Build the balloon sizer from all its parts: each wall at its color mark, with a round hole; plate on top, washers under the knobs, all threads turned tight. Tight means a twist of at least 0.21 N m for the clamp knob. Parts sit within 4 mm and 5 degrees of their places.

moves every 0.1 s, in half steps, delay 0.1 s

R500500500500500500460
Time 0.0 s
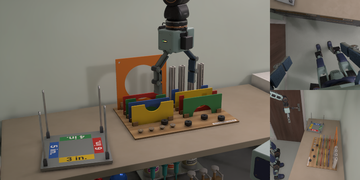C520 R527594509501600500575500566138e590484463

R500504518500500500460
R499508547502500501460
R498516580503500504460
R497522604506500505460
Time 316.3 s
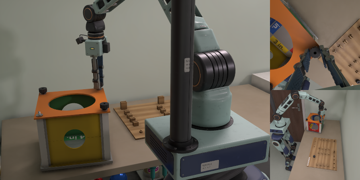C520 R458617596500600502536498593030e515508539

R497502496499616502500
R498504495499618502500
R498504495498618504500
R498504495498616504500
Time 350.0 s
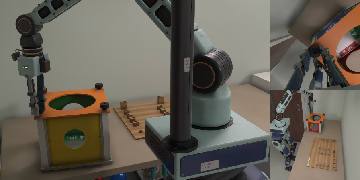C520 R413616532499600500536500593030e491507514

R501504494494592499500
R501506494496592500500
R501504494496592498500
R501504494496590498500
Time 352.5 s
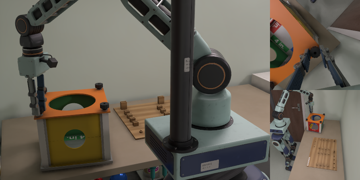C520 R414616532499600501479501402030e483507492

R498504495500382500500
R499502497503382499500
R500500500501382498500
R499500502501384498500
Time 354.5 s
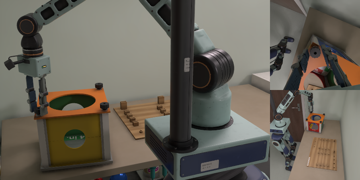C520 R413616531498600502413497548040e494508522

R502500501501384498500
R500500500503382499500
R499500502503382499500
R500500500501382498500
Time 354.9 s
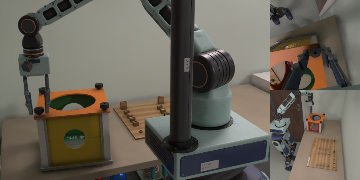C520 R414616531498600500407499463040e496512530

R500500500501382498500
R500500500500400500460
R500500500500482500500
R500502500499570502500
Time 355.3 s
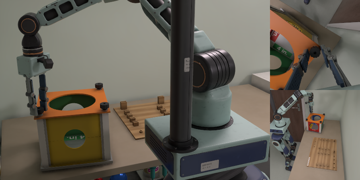C520 R413616531499600499457499410033e497517536

R500502500499610502500
R500502500497618501500
R498502499497618501500
R498502499497618501500
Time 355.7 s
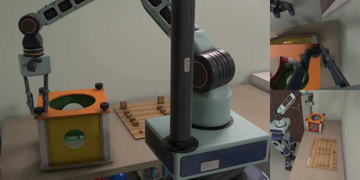C520 R413616531498600500405498468030e497513531

R498502499497618501500
R500502500497618501500
R501502498499616502500
R501502498499616502500
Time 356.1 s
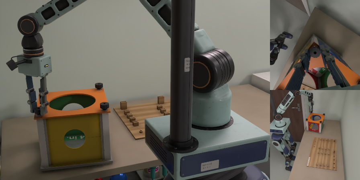C520 R413616531498600501416498554030e495509524

R501502498497616501500
R501502498497618501500
R499502497497618501500
R499502497498616499500
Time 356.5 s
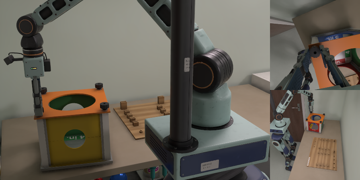C520 R413616531498600502488498599030e493507516

R499502497497618501500
R502502496497618501500
R500502496497616501500
R500502496497618501500
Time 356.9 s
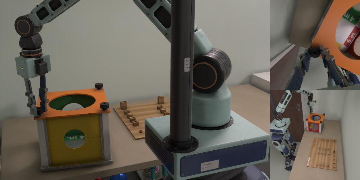C520 R413616531500600503569498572030e490506510

R500502496497616501500
R500502496497616501500
R500502496497618501500
R500502496497618501500
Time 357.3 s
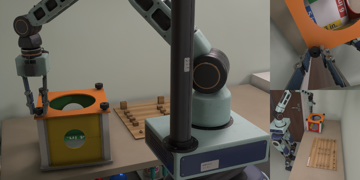C520 R413616532501600502600499492030e487506504

R500504496497616501500
R501504494497616501500
R501504494497616501500
R501504494497616501500
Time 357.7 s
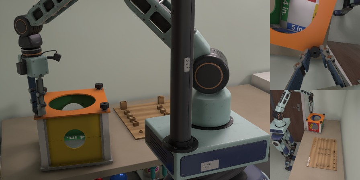C520 R413616532501600500557500418030e485507498

R501504494497616501500
R501504494497610501500
R501504494498568499500
R501504494498524499500
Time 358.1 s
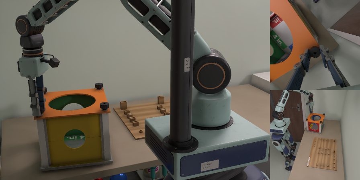C520 R413616532499600501479500402030e483508492

hold
hold
R500500500500500500500
hold
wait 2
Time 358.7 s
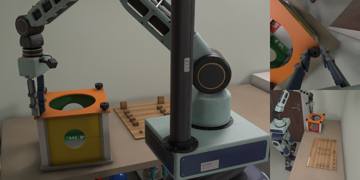C520 R413616532499600501474500404030e483508491

R500502496498448499510
R501502494498398499500
R501502494500382500500
R500500500504382502500
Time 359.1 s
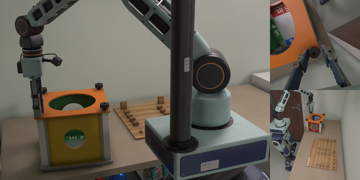C520 R414617531500600499522499402040e484507494

R502500501503382499500
R502500501503382499500
R500498500502384501500
R502498501502384501500
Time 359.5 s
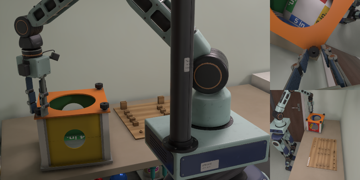C520 R414617531500600501590500456040e486506500

R501498503503384499500
R499500502503384499500
R500500500500384500500
R500500500500384500500
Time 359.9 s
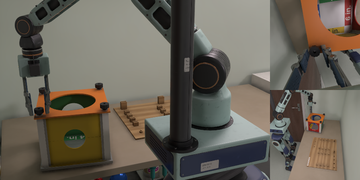C520 R414617531500600502591500541040e489506506

R499500502503384499500
R500500500503382499500
R500500500502384501500
R502500501502384501500
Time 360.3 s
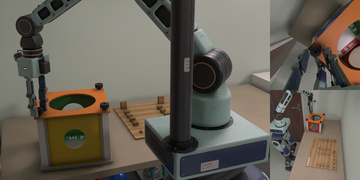C520 R414617531499600501526499597040e491506512

R500500500503384499500
R500500500503382499500
R499500502503382499500
R502500501503382499500
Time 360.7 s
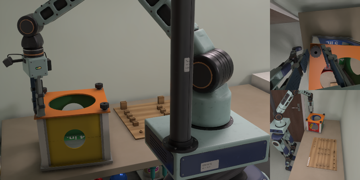C520 R414617531498600501442498581040e494507519

R500500500502382501500
R500500500500382500500
R499500502503384499500
R499500502503384499500
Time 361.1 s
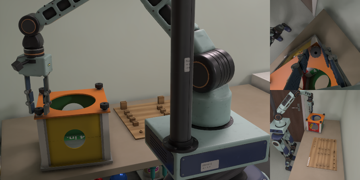C520 R414617531498600499400498506040e496510526

R500500500503384499500
R500500500503382499500
R500500500503384499500
R500500500500400500460
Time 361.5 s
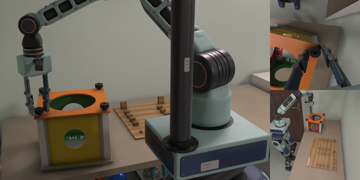C520 R414617531499600500432499427040e497514533

R502500501500480500500
R500502500500568500500
R500500500497612501500
R500500500497618501500
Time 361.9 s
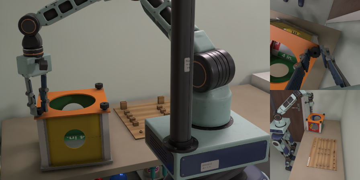C520 R414617531499600499428499430031e497515534

R500500500498618499500
R500500500497616501500
R502500501497616501500
R503502499497618501500
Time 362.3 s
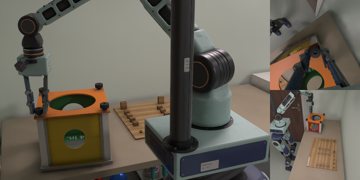C520 R413617531498600500401498511031e496511527

R503502499498620499500
R503502499498616499500
R503502499498616499500
R504502497496618500500
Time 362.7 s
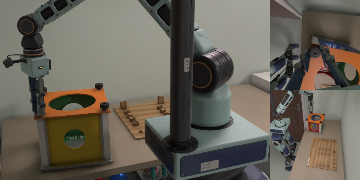C520 R413617531498600501446498584031e494507520

R504502497496618500500
R504502497496616498500
R504502496496618498500
R504502496496616500500
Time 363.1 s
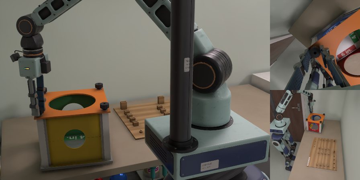C520 R413617532498600502531498595031e491506513

R504502496496618500500
R503502495496618500500
R504502493496616500500
R504502493496616500500
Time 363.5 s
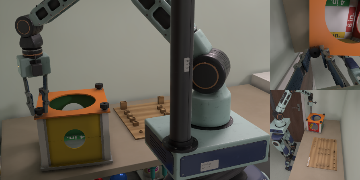C520 R413617532499600502594500535030e489506506

R504502493496616500500
R504502493496616500500
R502502492496618500500
R502504492496618500500
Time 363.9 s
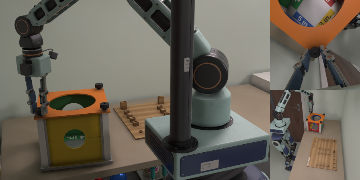C520 R414617532500600501587501450030e486506501

R502504492496616500500
R502504492496616498500
R500504491496618498500
R499504493496610498500
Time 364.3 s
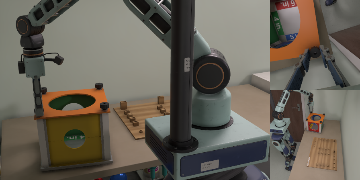C520 R414617532499600500516501401030e484507495

R499504493496568498500
hold
hold
hold
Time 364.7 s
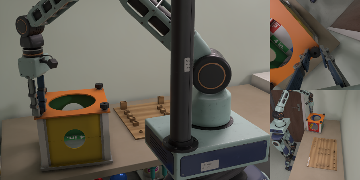C520 R414616532499600500475500403030e483508491

R501504494498450499510
R501502494500400500500
R498502495500382500500
R498500499500382500500
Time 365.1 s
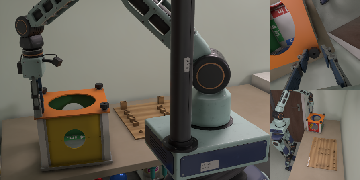C520 R414617531500600500521500402041e484507494

R500500500500382500500
R500498500502382501500
R500500500502384501500
R500500500503382499500
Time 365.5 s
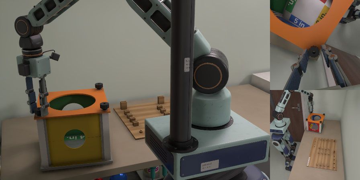C520 R414617531500600501589500455041e486506500

R501500503503382499500
R500498500500384500500
R500498500500384500500
R500500500503384499500
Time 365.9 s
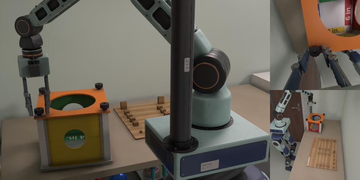C520 R414617531500600501591500541041e488506506

R500500500503384499500
R500500500502382501500
R501500503500382500500
R499500502503384499500
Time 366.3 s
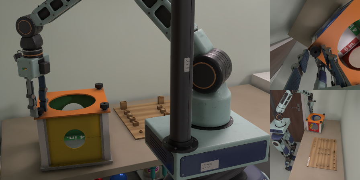C520 R414617531499600501526499597041e491506512

R500500500503384499500
R501500498503384499500
R501500503501384498500
R499500502501384498500
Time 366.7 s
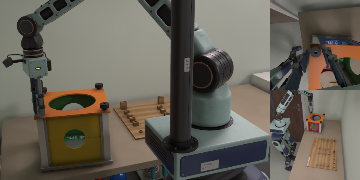C520 R414617531498600501442498581041e493507518

R499500502502382501500
R500500500502382501500
R500500500503382499500
R500500500503384499500
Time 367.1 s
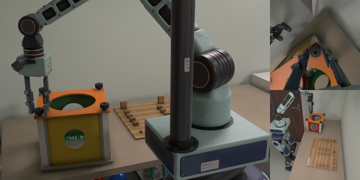C520 R414617531498600500400498506041e495510526

R500500500501382498500
R502500501501384498500
R500502500502384501500
R500502500502398501460
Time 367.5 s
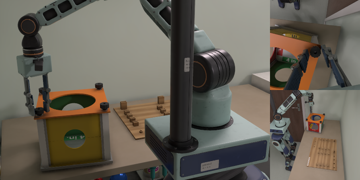C520 R414617531499600500432499427041e497514533

R500500500500482500500
R500500500498570499500
R499500497497610501500e496482476
R500500500497616501500
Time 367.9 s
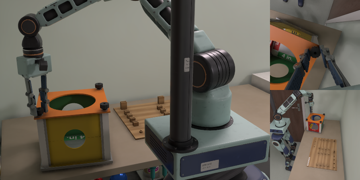C520 R414617531499600499428499430031e497515534

R500500500497618501500
R500500500498618499500
R500500500498618499500
R501500498497618501500
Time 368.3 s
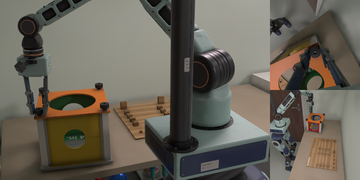C520 R413617531498600500401498512030e495511528

R503500499497618501500
R503500499498616499500
R503500499498618499500
R503500499498618499500
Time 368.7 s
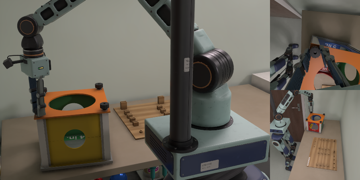C520 R413617531498600501446498584030e494508520

R504500497498618499500
R504500497496618498500
R504500497496618500500
R504500496497616501500
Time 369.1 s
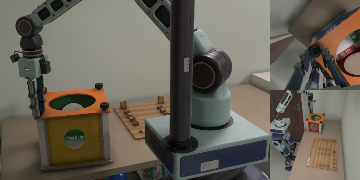C520 R413617531499600502532499595030e491506513

R503500495497616501500
R503500495496616500500
R503500495496618500500
R503500495496616500500
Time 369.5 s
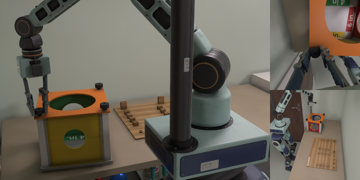C520 R413617532500600502594499535030e489506507

R504500493497616501500
R502500492497616501500
R502502492497616501500
R502502492497618501500
